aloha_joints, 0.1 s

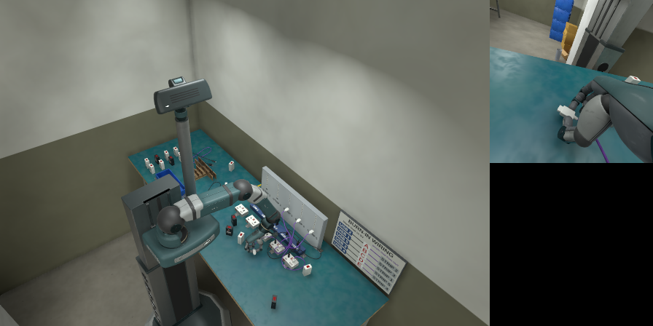R joints -80 83 69 70 -150, 156 389 24, 28 -20 -94, -55 -83 2, 7, tips 17 28 106, 19 55 108, 6 45 67. Torso joints 819. Base. Camera 972 -385 1617, -58 50 -65, 65 76 1
[-1.405, 1.446, 1.207, 1.228, -2.610, 0.07, 0.017, 0.028, 0.106, 0.019, 0.055, 0.108, 0.006, 0.045, 0.067, 0.819, 0.000, 0.000, 0.000]

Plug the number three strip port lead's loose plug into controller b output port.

[-1.410, 1.468, 1.218, 1.261, -2.471, 0.05, 0.017, 0.029, 0.106, 0.020, 0.052, 0.106, 0.006, 0.045, 0.067, 0.819, 0.000, 0.000, 0.001]
